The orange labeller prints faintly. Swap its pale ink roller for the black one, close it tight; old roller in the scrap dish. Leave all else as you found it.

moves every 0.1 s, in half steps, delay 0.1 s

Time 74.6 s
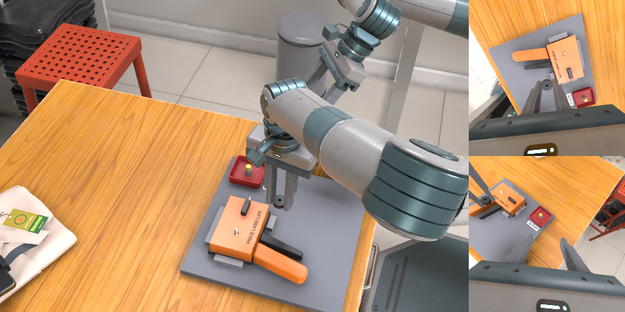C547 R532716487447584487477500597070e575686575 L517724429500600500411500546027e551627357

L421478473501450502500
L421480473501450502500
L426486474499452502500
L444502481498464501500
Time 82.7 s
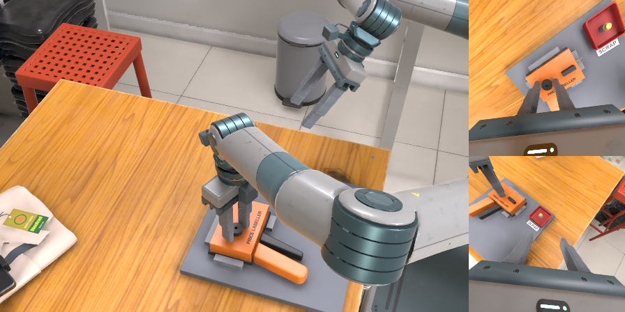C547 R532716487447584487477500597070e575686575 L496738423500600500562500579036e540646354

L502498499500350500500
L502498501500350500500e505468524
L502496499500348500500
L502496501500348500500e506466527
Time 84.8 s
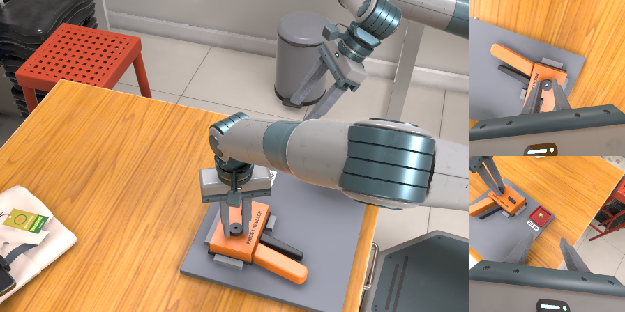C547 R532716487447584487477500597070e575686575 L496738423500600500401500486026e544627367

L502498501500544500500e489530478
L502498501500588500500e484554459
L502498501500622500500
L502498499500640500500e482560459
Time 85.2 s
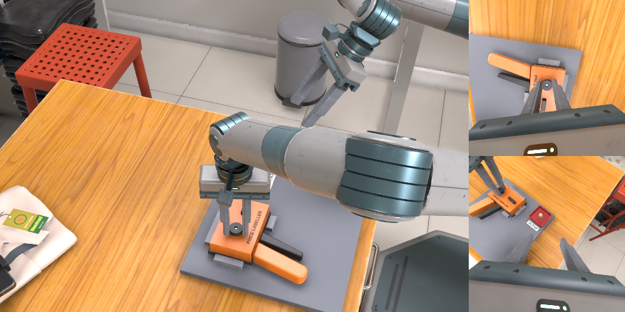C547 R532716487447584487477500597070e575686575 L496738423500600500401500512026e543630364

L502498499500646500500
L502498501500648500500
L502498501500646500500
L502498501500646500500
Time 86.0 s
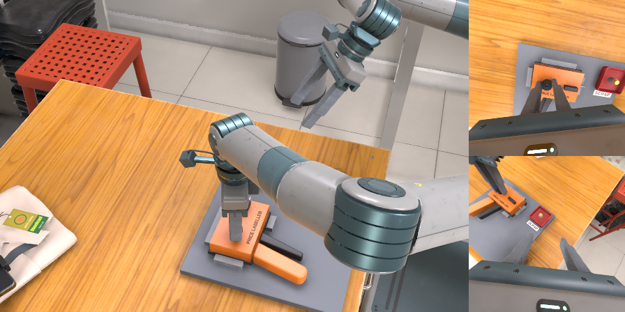C547 R532716487447584487477500597070e575686575 L496738423500600500509500600026e540642356

L502498501500650500500
L502498499500650500500
L502498499500650500500e491532490
L502498499500650500500
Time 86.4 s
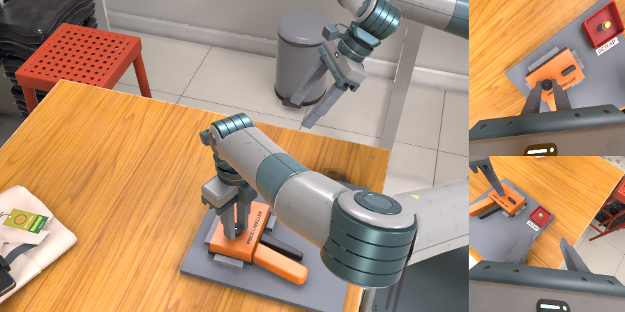C547 R532716487447584487477500597070e575686575 L496738423500600500583500555026e539647353

L502498501500650500500
L502498501501650502500e491528492
L502498501501650502500
L502498501500650500500
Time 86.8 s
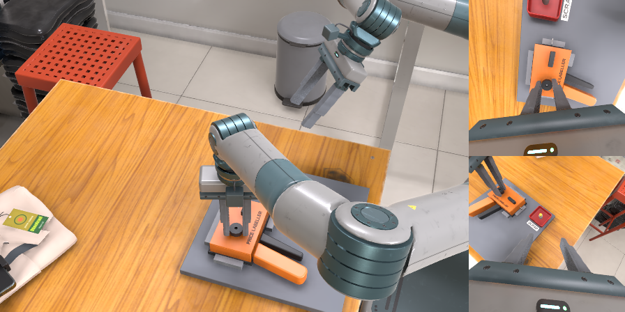C547 R532715487447584487477500597070e575686575 L496738423500600500598500479026e538651351

L502498501500648500500e493524496
L502498501500648500500
L502498501500650500500
L502498501500650500500e499494504
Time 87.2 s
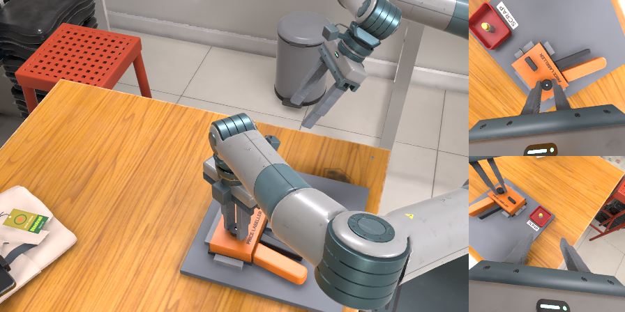C547 R532716486447584487477500597070e575686575 L496738423500600500554500416026e538654350

L502498501500650500500
L502498501500650500500
L502498501500650500500
L502498501500646500500
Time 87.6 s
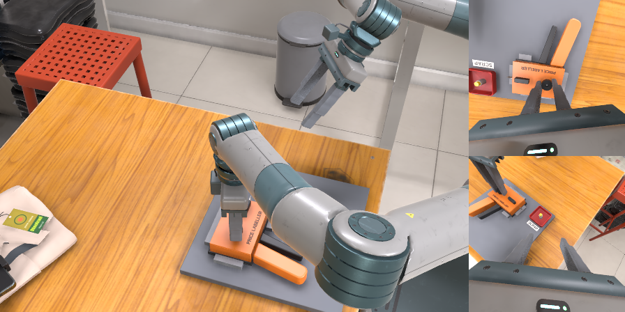C547 R532716487447584487477500597070e575686575 L496738423500600500478500402026e538654351

L502498501500610500500
L502498501500566500500
hold
hold
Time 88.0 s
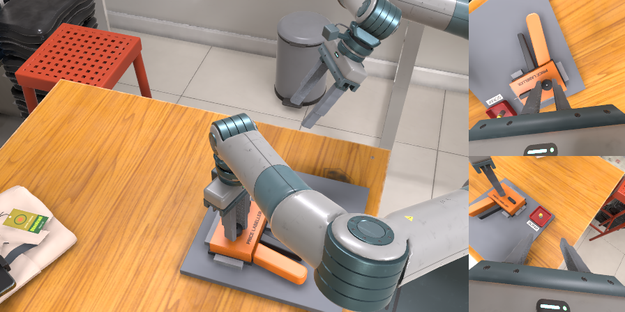C547 R532716487447584487477500597070e575686575 L496738423500600500436500423026e538655350

L502498501500504500500
hold
hold
L502498501500500500510
hold
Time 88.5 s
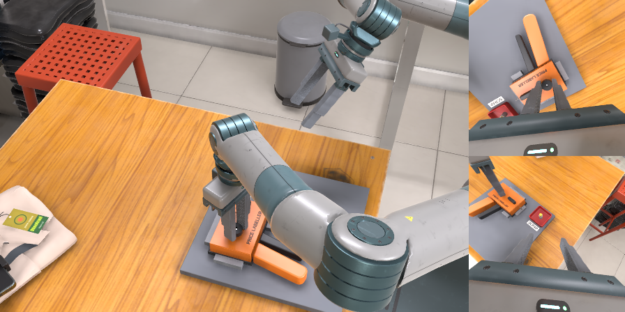C547 R532716487447584487477500597070e575686575 L496738423500600500435500424026e538655350

hold
hold
L502498501500496500500
L502498501500460500500e501480510
L502498501500418500500
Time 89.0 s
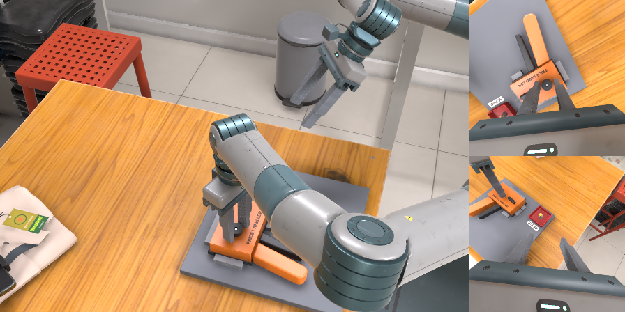C547 R532716487447584487477500597070e575686575 L496738423500600500436500423036e538654350

L502496499501380502500
L502496499501362502500
L502496499500354500500
L502496501500352500500
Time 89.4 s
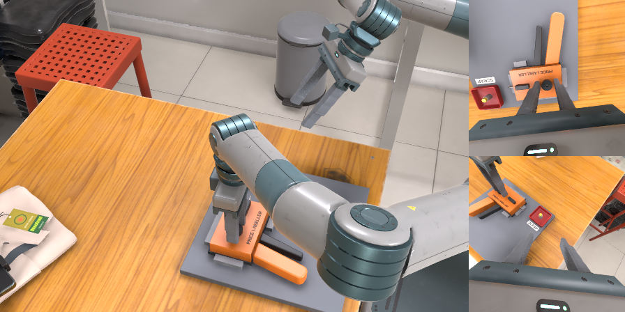C547 R532716487447584487477500597070e575686575 L496738423500600500480500402036e539650352

L502496501500350500500e503474516
L502498501500350500500
L502498501500350500500
L502498499500350500500
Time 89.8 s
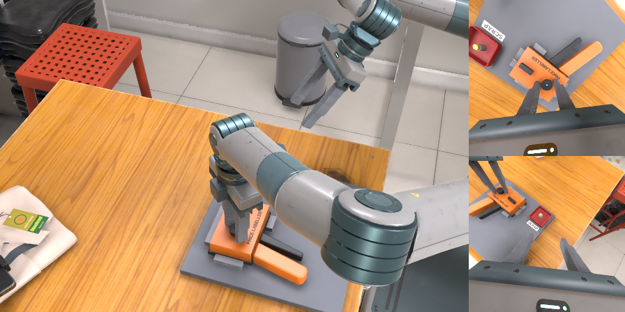C547 R532716487447584487477500597070e575686575 L496738423500600500556500417036e540645354

L502496499500352500500e502480514
L502496501501354502500
L502498501501354502500e502484514
L502498501500352500500
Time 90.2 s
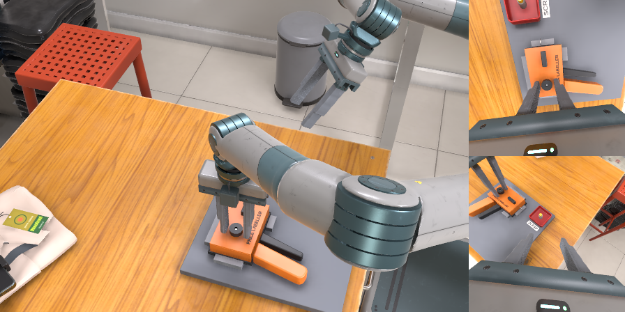C547 R532716487447584487477500597070e575686575 L496738423500600500600500490036e541640356

L502496501500352500500
L502496501500350500500
L502496501500350500500e505462532
L502498501500350500500
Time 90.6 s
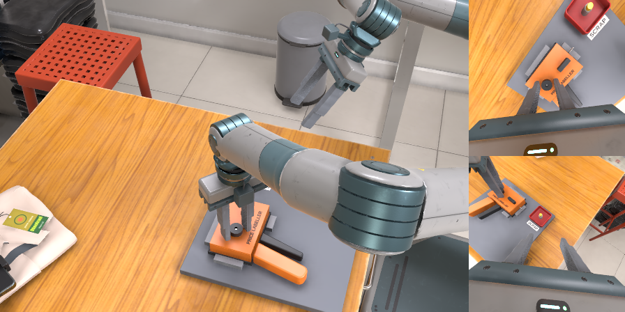C547 R532716487447584487477500597070e575686575 L496738423500600500577500564036e542635360

L502498499500350500500
L502498499501350502500
L502496499499350502500e508454548
L502496501500350500500
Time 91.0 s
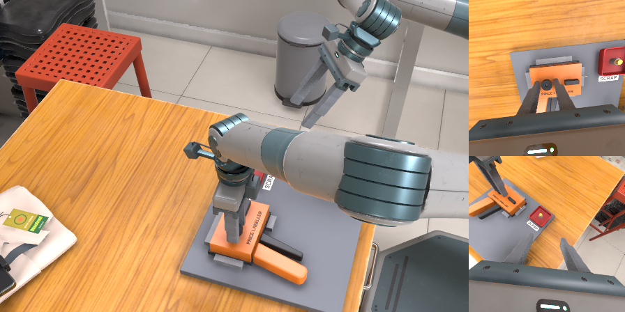C547 R532716487447584487477500597070e575686575 L496738423500600501508499600036e544628366

L502496501500354500500
L500496500500358500500e504474536
L502496499500362500500e501486525
L502498499500362500500e496500509
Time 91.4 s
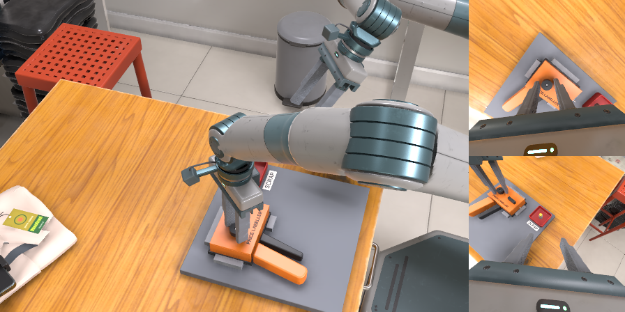C547 R532716487447584487477500597070e575686575 L496738423500600500443500582036e545623371

L502498499500364500500e495502506
L502498501500364500500e498498513
L502498501500376500500
L502498501500412500500
